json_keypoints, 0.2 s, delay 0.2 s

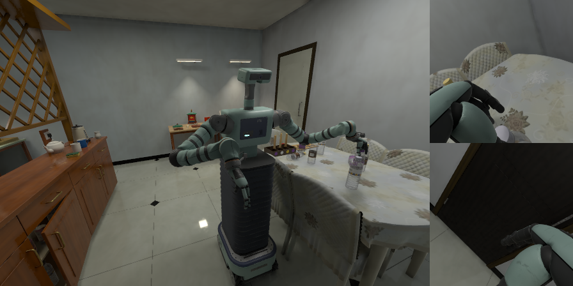R 467 -275 278, -1 0 -100, 100 0 -1, 81, tips 13 -10 103, 18 89 104, 3 90 105. L 333 623 266, 30 2 -96, 5 -100 0, 33, tips 13 -8 105, 13 -71 106, 5 -36 62. Base. Camera 932 -512 675, -91 27 -31, 30 95 -4
{"right": {"points": [468.0, -275.3, 398.2, 417.0, -275.2, 278.6, 517.6, -275.4, 277.9], "thumb": [12.6, -10.3, 103.3], "index": [17.8, 89.0, 104.3], "middle": [3.4, 89.6, 105.3]}, "left": {"points": [297.5, 620.5, 380.2, 334.4, 596.6, 265.5, 331.6, 649.2, 265.7], "thumb": [12.9, -8.2, 104.5], "index": [13.1, -70.6, 105.5], "middle": [4.7, -36.3, 62.5]}, "base": [0.0, 0.0, 0.000]}

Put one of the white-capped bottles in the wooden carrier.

{"right": {"points": [468.2, -275.3, 397.9, 417.2, -275.2, 278.2, 517.8, -275.4, 277.7]}, "left": {"points": [291.5, 623.9, 378.5, 328.2, 605.2, 263.9, 325.9, 647.1, 264.0], "thumb": [12.4, -10.7, 104.0], "index": [12.6, -67.7, 105.0], "middle": [5.4, -36.4, 62.5]}, "base": [-0.1, -0.1, 0.000]}
